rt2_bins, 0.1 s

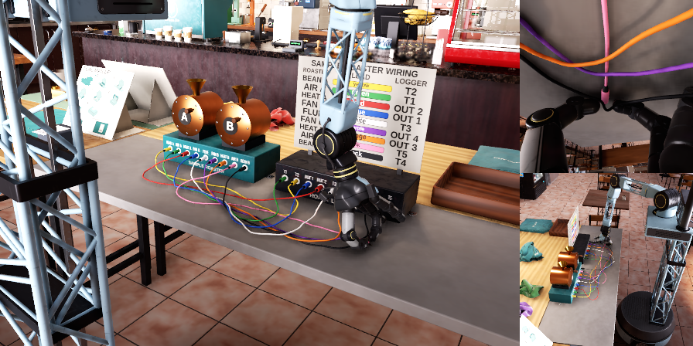R 550 -410 9, 6 -41 -91, 99 -7 9, 19, tips 0 -22 158, 30 125 157, 0 20 160, -30 125 157. Base. Camera -430 -820 586, 73 58 -36, 62 -78 3

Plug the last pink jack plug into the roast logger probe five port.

0 128 133 128 128 128 128 223 128 128 128 128 128 128 128 128 128 128 128 128 128 128 128
